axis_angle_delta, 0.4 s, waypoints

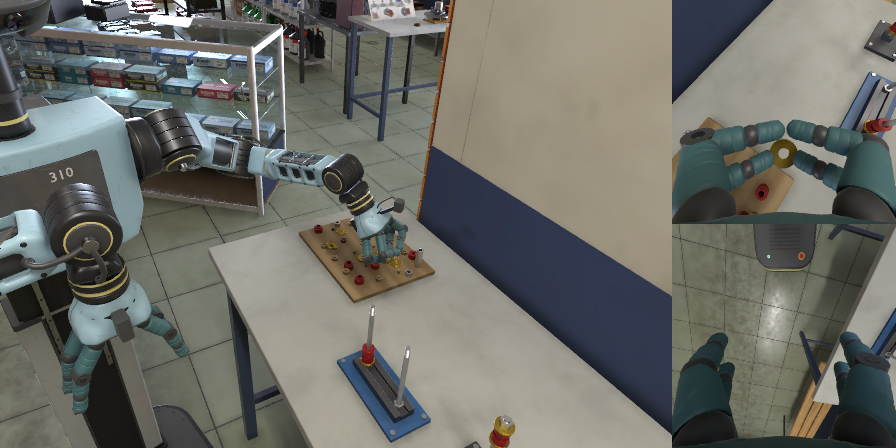R 412 -8 292, 0 0 -100, 0 100 0, 112, tips 19 -66 131, 19 66 131, -19 66 131, -19 -66 131. L 382 565 154, 59 22 -78, 34 -94 -1, 1, tips 19 10 105, 19 -7 104, -19 -17 109, -19 17 109. Base. Camera 883 -94 802, -60 57 -57, 67 74 3

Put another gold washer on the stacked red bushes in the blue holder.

right position: 0.0 0.0 0.0
left position: 10.4 -15.4 4.7; rotation: -0.15 -0.17 0.97 2.4; gripper: 0.1; thumb: 0.0 -0.1 -0.1; index: 0.0 0.0 0.0; middle: 0.0 1.2 -0.8; ring: 0.0 -1.1 -0.7
base: 0.0 0.0 0.0
